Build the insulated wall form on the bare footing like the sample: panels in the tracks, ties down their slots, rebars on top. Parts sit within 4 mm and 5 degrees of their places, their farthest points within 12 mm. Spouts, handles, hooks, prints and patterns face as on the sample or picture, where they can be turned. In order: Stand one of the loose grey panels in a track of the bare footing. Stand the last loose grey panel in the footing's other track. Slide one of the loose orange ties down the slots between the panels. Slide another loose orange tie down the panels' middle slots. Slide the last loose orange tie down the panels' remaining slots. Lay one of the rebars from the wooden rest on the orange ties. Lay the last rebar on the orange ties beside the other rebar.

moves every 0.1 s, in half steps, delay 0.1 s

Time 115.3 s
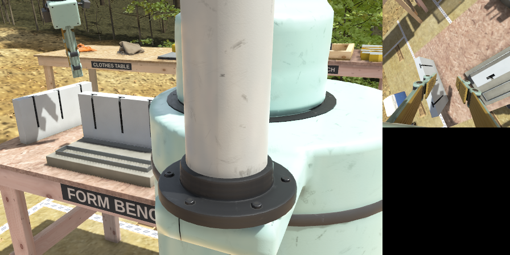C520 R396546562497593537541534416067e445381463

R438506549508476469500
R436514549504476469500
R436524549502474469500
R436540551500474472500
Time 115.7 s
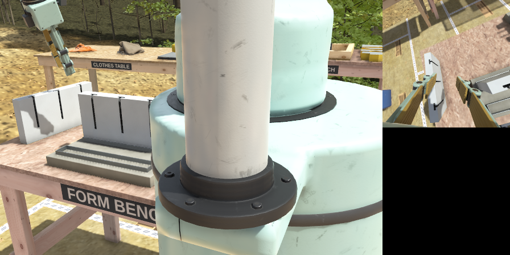C520 R383548572511592538562524425067e432395465

R438550549496474474500
R440554547495476478500
R445554544496476482500
R454544535498480486500
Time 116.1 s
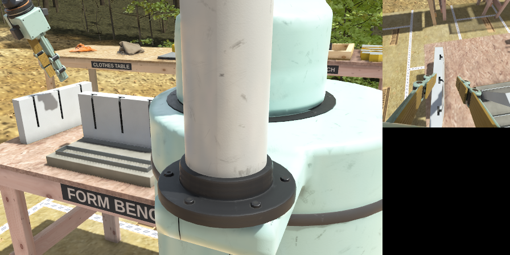C520 R371557581521591536577507436067e419420471

R465536527499484490500
R476522517499488496500
R487512512
R497506505502496500500
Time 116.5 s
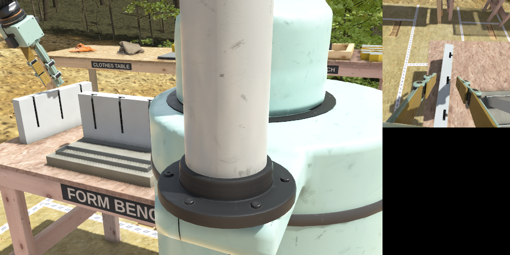C520 R364563586524591535583499444067e414439474

hold
hold
hold
R500510502500500502500
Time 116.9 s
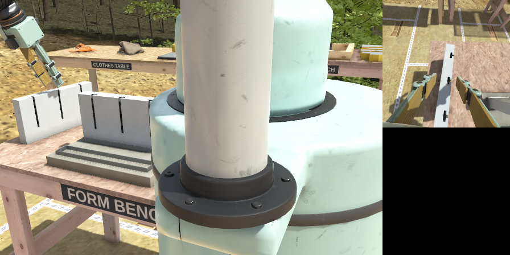C520 R364564587524590536583500445067e413439474

R500522502
R500538502500500502500
R500546502500500502500
R500548500
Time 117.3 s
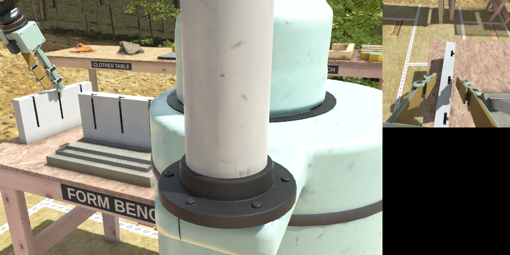C520 R364569587523590536583501445067e413441475

R500542500
R500528500
R500516500
hold
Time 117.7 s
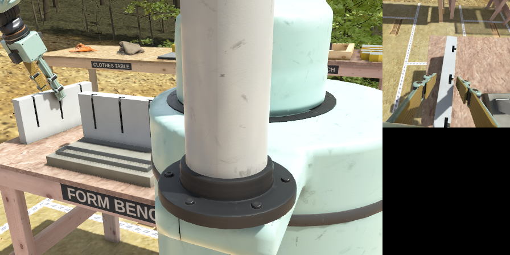C520 R364576587523590536583501445067e413447476

R500502500
hold
R500502500500500500471
hold
hold
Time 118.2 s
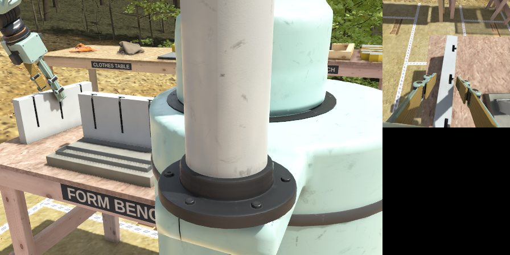C520 R364577587523590536583501445068e413448476

hold
hold
hold
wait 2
R500488500
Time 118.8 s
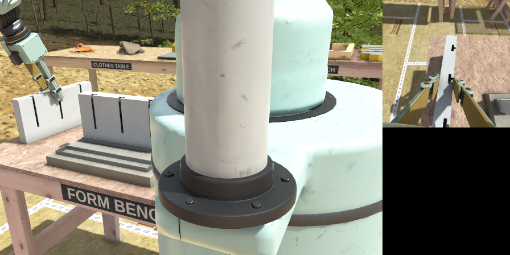C520 R364577587523590536583501445040e413448476

R502472500500498500500
R505442495500492500500
R509418491498484500500
R514404484498476500500
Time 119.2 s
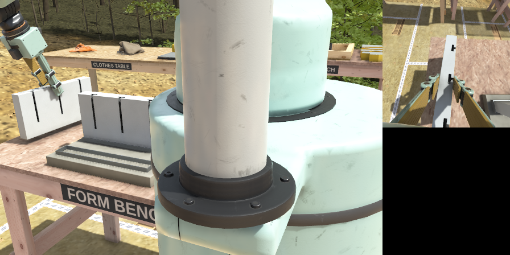C520 R365570586522590537586501448040e414442475

R521404477498470500500
R526406470500466498500
R530402466502464498500
R531404461500464498500
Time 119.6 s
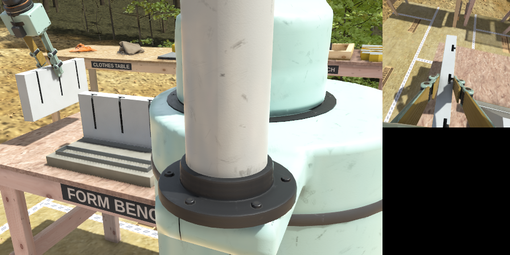C520 R369551581512590542595502469040e421415469

R536402457497464496500
R540402452497464496500
R542402450499464496500
R545408445499466494500
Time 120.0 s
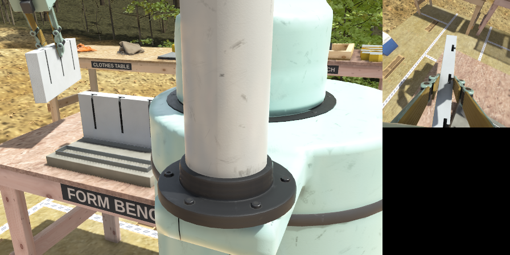C520 R376531572501589546600501496040e432388460

R547416443499466494500
R550436437499464494500
R553458432499464494500
R556482426499466494500
